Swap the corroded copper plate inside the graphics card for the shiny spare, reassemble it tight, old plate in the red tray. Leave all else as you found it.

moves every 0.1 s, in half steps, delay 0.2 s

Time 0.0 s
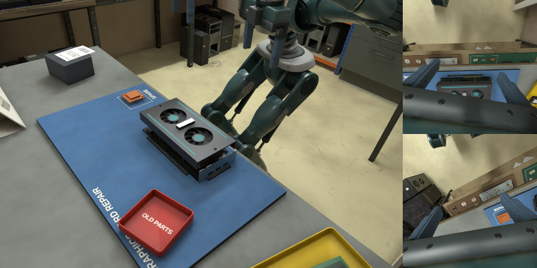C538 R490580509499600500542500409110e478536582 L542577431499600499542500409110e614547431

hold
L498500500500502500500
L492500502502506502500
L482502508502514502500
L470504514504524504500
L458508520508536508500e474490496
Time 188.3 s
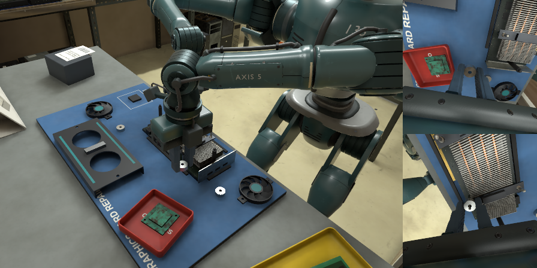C538 R496619421499600501410500456021e475558491 L496611365500600500583500556022e569544354

R500502498500620502500
R500502498500620502500
R500502498500622502500
R500502498500620502500e500494498
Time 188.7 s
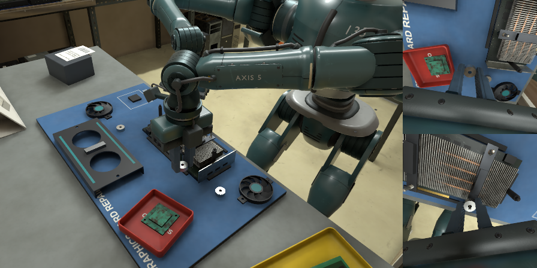C538 R496620420500600501409499541021e475558491 L496611365500600500583500556022e569545354

R500502498500594502500
R500502498500546500500
hold
hold
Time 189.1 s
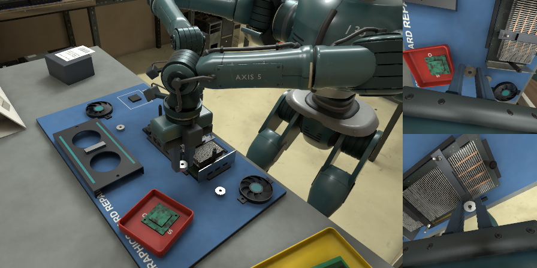C538 R496620420500600501467499595021e475557491 L496610366500600500583500556022e569544354

R500502498498500500510
R500502498498500500505
hold
hold
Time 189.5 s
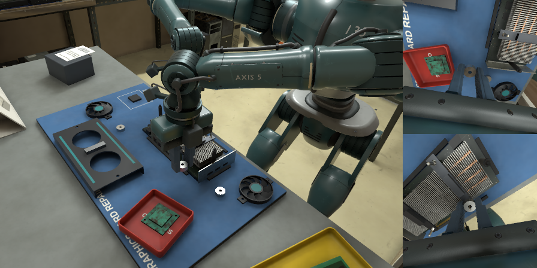C538 R496620420500600500473500596022e475557492 L496611365500600500583500556022e569545354

R500498500
R500492500
R500482500
R500472502
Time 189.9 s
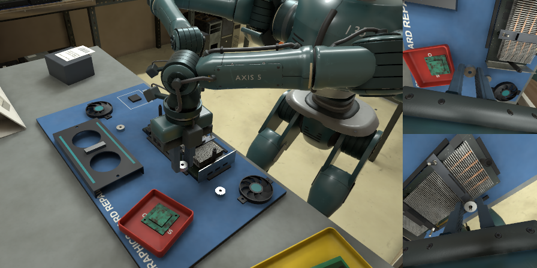C538 R496620420500600500473500596026e475557492 L496611365500600500583500556022e569545354

R498466500500496500505
R492466500500470500500
R482470498500440500500
R464474498500414500500
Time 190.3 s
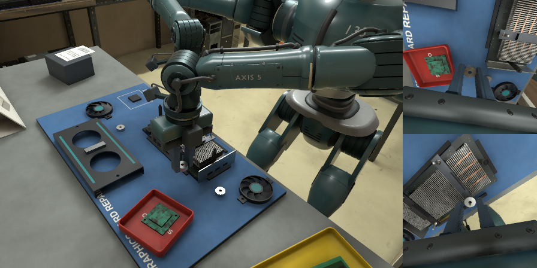C538 R496614420500600500472500596027e476556492 L496611365500600500583500556022e569545354

R448478497500396500500e502494508
R440486497500388500500e502494506
R438492495498386500500
R438498497498384500500
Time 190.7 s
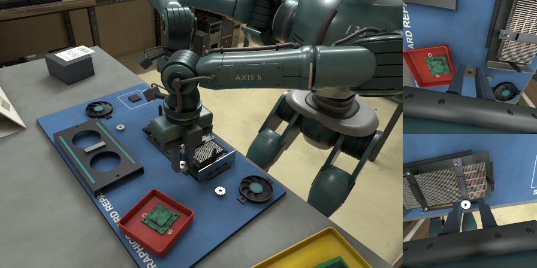C538 R489609420500600500424500565031e476555494 L496611365500600500583500556022e569545354

R436502497498382500500
R434508497500380500500 L500500508
R436514497500380500500e498506494 L500500520
R438522497498380500500e498506492 L498500544
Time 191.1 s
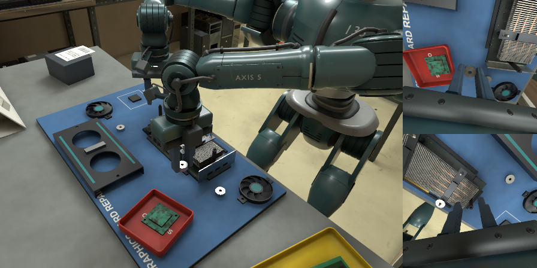C538 R476608419500600499401500488031e476556494 L496611365500600500583500556022e569545354

R440526497498382500500e498508492 L499500564
R444532497498380502500 L499500576
R448536497498380502500 L499498576
R456540496498380500500 L501498562502500502500
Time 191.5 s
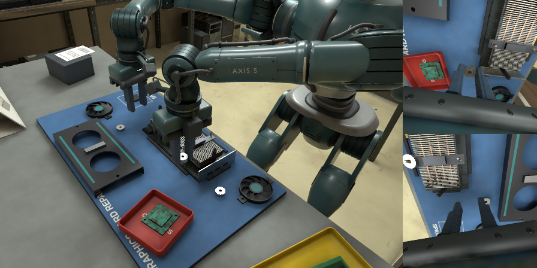C538 R462612419501600500445500417031e475558492 L496611374500600500583500556022e568543356

R464540498500382500500 L500500540
R476532498500394502500 L500502520
R486520498498414502500e500500496
R494508500498448500500e500498500
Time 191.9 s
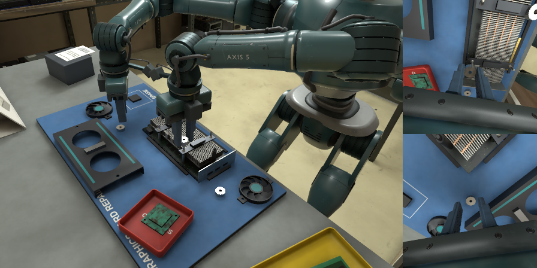C538 R454619419501600500517500401031e475562490 L496610386499600500583500556022e566542361

R498502500500478500500e500496498
hold
hold
R500506500500502500500 L500502498
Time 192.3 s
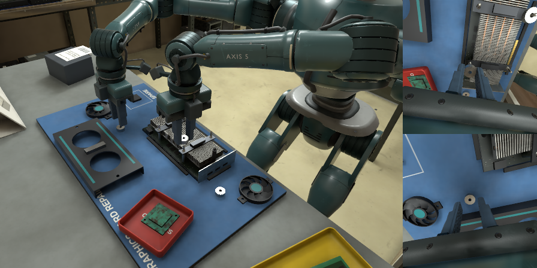C538 R451623418500600500564500423031e475562489 L496611388499600501583500556022e566542361

R500514498 L500508498500500498500
R500524498 L502518500
R500528500 L502522502
R500524502 L500524500e498504502
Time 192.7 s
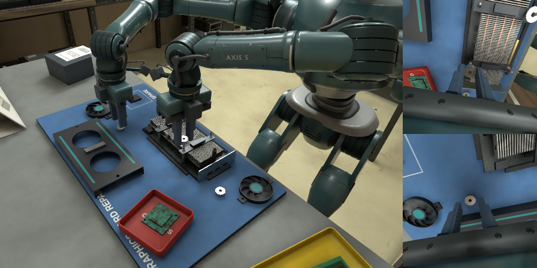C538 R451624418500600500564500423031e475562489 L496611387500600501583500556022e565543361

R500518500 L500524500
R500510500 L500518500
R500504500 L500514500
hold
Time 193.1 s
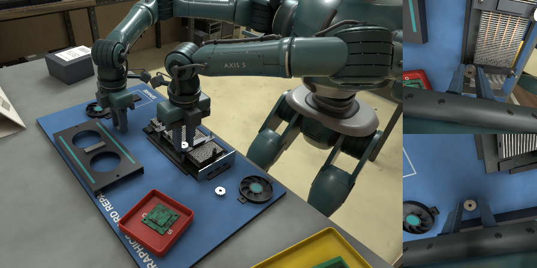C538 R451629418500600500564500423031e475564488 L496616387500600501583499556022e565545361

hold
R500500500500500500469
hold
hold
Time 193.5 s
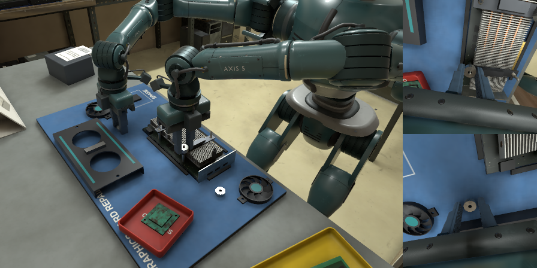C538 R451630418500600500564500423031e475564488 L496618388500600501583499556022e565545361

hold
hold
hold
R498492500 L500502500500548500500
R498482500 L500502500500596500500
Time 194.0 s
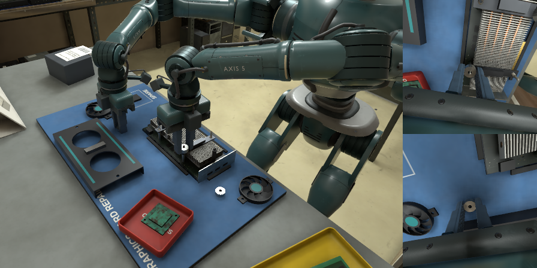C538 R451630418500600500564500423021e475564488 L496618388500600501583499556022e565545361

R498470502500492500500 L500504500500616500500e502514492
R498458504500484500500 L500504500500618500500
R492442510500476500500 L500504500502620500500
R486430516500472500500 L500504500502620500500e500514494
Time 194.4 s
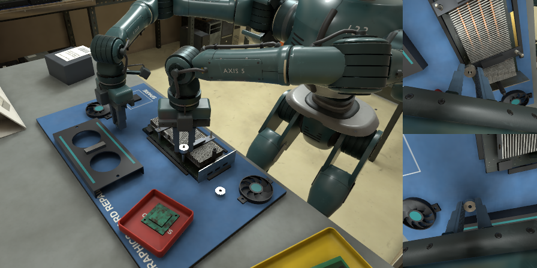C538 R451625419500600500567500426021e475563489 L496618387500600500600500496022e565548360

R488442516500476500500 L498504500500618500500
R492464512500480500500 L498504500500620500500
R496484506 L498504500502620500500e500512496
L498504500502620500500
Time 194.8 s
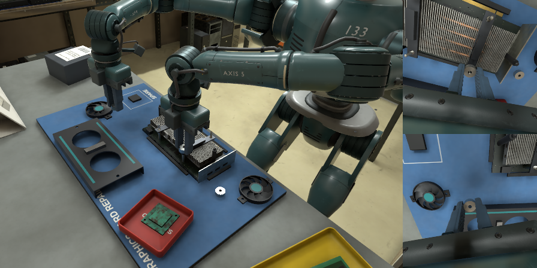C538 R449613422500600500579500439021e475559491 L496618387500600500562500422022e565550359

R500500500500500500500 L498504502500620500500
L498504502500618500500e500512498
L498504502500618500500
R498502500 L500504502500620500500e500508498
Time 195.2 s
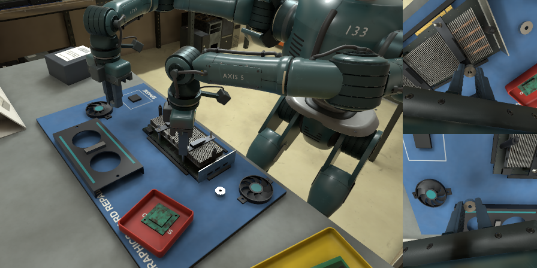C538 R448611422500600500581500441021e475558492 L496618387500600501492501400021e565553358

L500504502502620500500
L500504502502620500500
L500504502502618500500e500506498
L500504502500618500500
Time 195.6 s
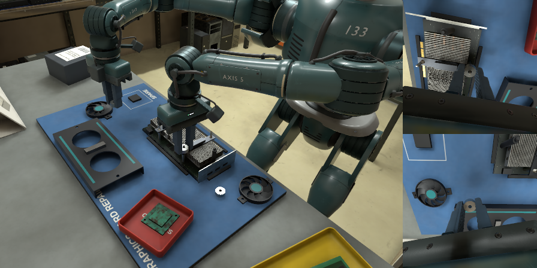C538 R448612422500600500581500441021e475558492 L496618387500600500413500450021e565555357

R500500500 L498504502500618500500
L498504502502620500500e500512498
L498504502502620500500
L498504502502620500500
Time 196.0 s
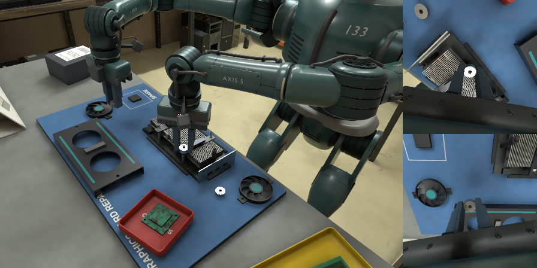C538 R448611422500600500581500441021e475558492 L496618387500600500405500532021e565557357

L498504502500620500500e500506500
L498504502500620500500
L498504502500620500500
L498504502502610500500e500504500
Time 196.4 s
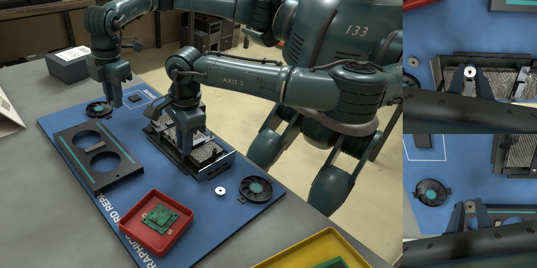C538 R448611422500600500581500441021e475558492 L496618387500600501452499588021e565558356

L498504502502570500500
L498504502500530500510
L498504502500506500505
hold
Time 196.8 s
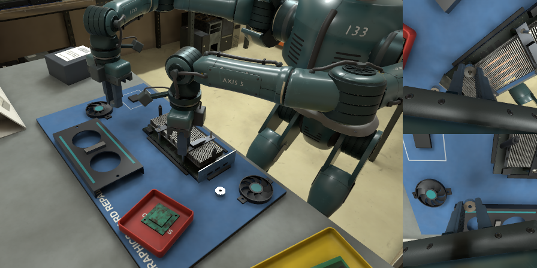C538 R448611422500600500581500441021e475558492 L496618387500600501524499597021e565559356

hold
L500498500500492500508
L500494500500450500500
L500490500500406500500
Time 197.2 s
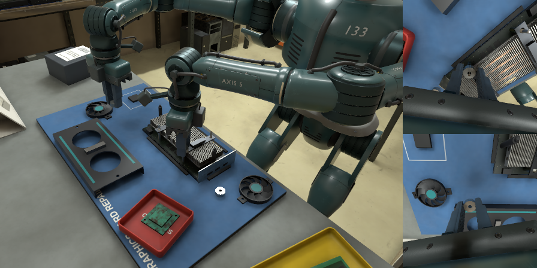C538 R448611422500600500581500441021e475558492 L496619387500600501524500597026e565559357

L500488500500384500500e502488500
L500490500500378500500e500482502
L500494500498378500500e502484502
L500498500498378500500
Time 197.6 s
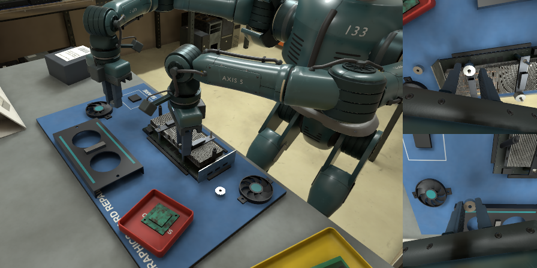C538 R448611422500600500581500441021e475558492 L496617387500600501459499591034e565558357

L500500500500378500500
L500500500500378500500e500492502
L500500498500378500500
L500500500500378500500
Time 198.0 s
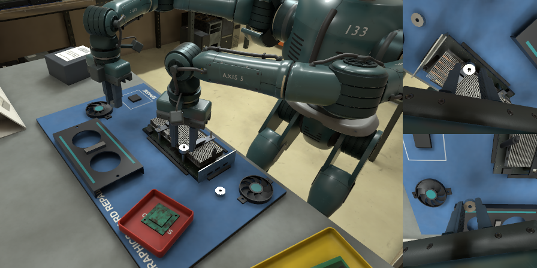C538 R448612422500600500581500441021e475558492 L496616388500600501407500536034e565556357

L500502500500376500500e500490502
L500500500498376500500
L500498500498378500500
L500500500500378500500e502490502
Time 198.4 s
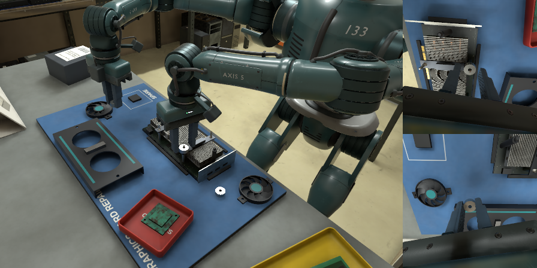C538 R448611422500600500581500441021e475558492 L496616387500600501420500441034e565554357

L500500500500376500500
L500500500500378500500e500488504
L500500500500378500500
L500500500500380500500e500484506
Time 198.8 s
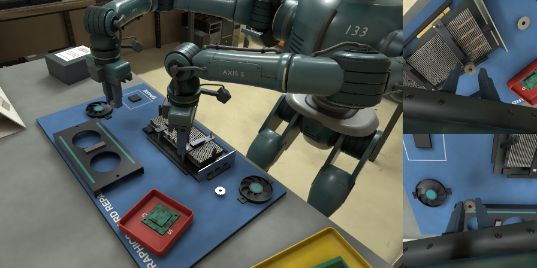C538 R448612422500600500581500441021e475558492 L496616388500600501496501400034e565552358

L500504500500380500500
L500506500500378500500
L502510500500378500500e500490504
L500510500498384500466e498490508
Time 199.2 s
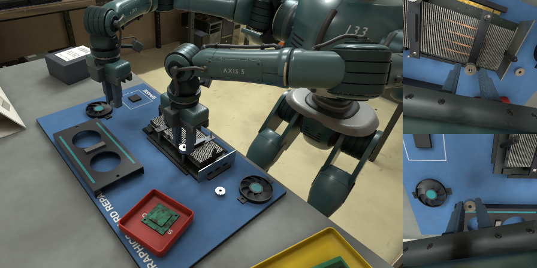C538 R448612422500600500581500441021e475558492 L496616387500600501567500426034e565549359

L500506500498428500500e500494504
L500502500500472500500
hold
hold
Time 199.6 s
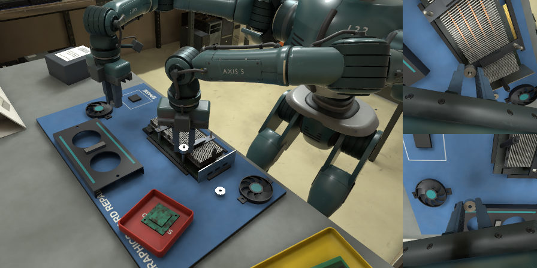C538 R448611422500600500581500441021e475558492 L496618388500600500600500493022e564548360

hold
L500500500500550500500
L500500500500598500500e502510494
L498500500502620500500
L498500500502624500500e500512496
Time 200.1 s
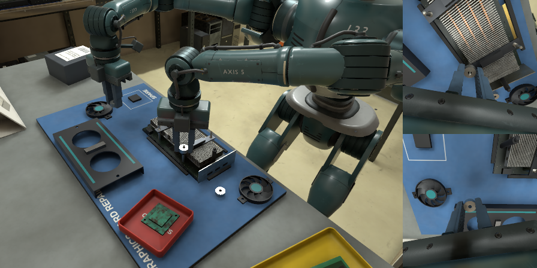C538 R448612422500600500581500441021e475558492 L496618388500600500598500481021e565549360

L498500500502622500500
L498500500500622502500
L498500500500622502500e500508496
L498500502500622500500
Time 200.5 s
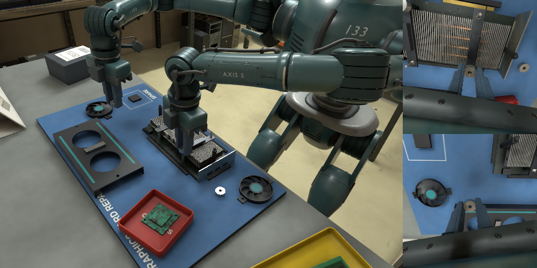C538 R448612422500600500581500441021e475558492 L496618387500600501548500412021e565551359

L498500502500624500500
L498500502502624500500e500508498
L498500502502622500500
L498500502500622500500
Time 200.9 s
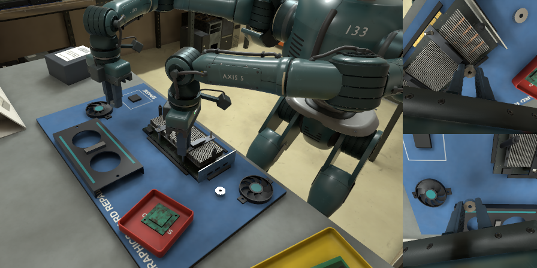C538 R448612422500600500581500441021e475558492 L496618387500600500461500408021e565554358

L498500502502624500500e500512498
L498500502502624500500
L498500502502622500500e502506498
L498500502500622500500
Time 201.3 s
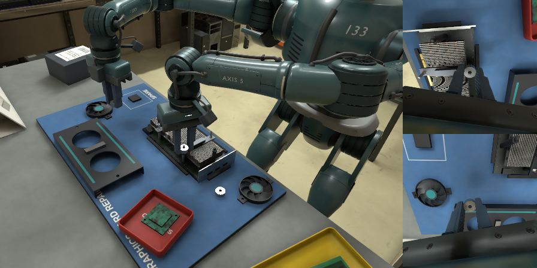C538 R448612422500600500581500441021e475558492 L496618387500600500404500472021e565556357

L498500502500622500500
L500500502502624500500e498504500
L500500502502622500500
L500500502500620500500
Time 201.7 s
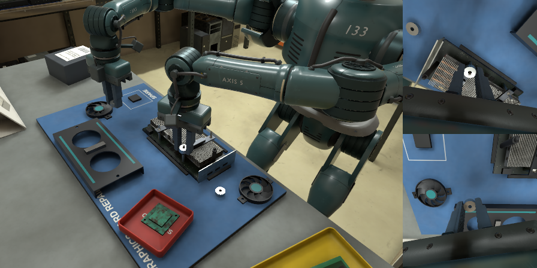C538 R448611422500600500581500441021e475558492 L496618387500600500412500548021e565558357

L500500502500624500500e500504500
L500500502502614500500
L500500502502574500500
L500500502500528500510
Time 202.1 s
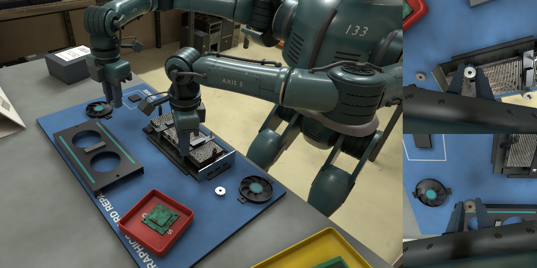C538 R448612422500600500581500441021e475558492 L496618387500600500481500598021e565559357

L500500502500506500505
hold
hold
L500500498502490500508
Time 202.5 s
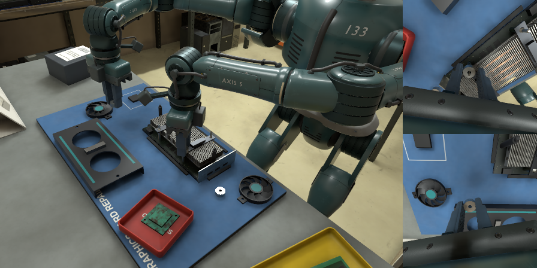C538 R448612422500600500581500441021e475558492 L496618388500600500525500597026e565559357

L500496500500450500500
L500492500500406500500e502488500
L500490500500384500500e500482502
L500492500500376500500
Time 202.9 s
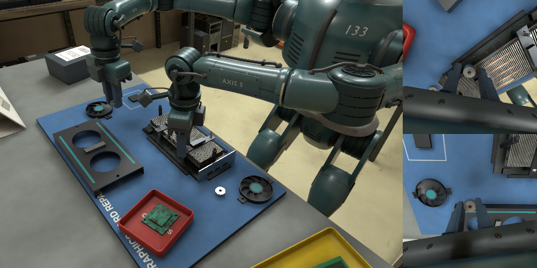C538 R448612422500600500581500441021e475558492 L496618387500600501511499599034e565559356

L500496500498376500500
L500498500500378500500e498494502
L500498500500378500500
L500500498500376500500e500488502
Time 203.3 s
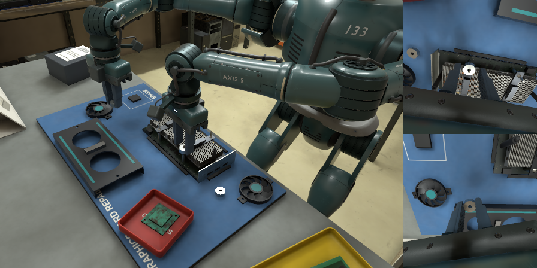C538 R448612422500600500581500441021e475558492 L496617387500600501431499573034e565557357

L500500500500378500500
L500500500500378500500
L500500500500378500500e500492502
L500500500500376500500
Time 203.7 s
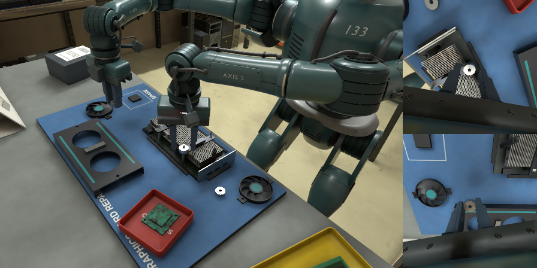C538 R448611422500600500581500441021e475558492 L496616387500600501400500492034e565555357

L500500500500376500500e496486506
L500500500500378500500
L500498500500378500500
L502500500500378500500e500486504
